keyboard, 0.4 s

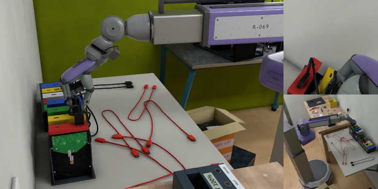R -168 416 788, 4 99 -16, -96 0 -27, 0, tips 16 34 121, 16 66 123, 7 33 70, -8 29 64, -17 31 57. Base. Camera 604, 1 43 90, 100 -2 0

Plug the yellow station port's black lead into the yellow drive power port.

> q3 x1
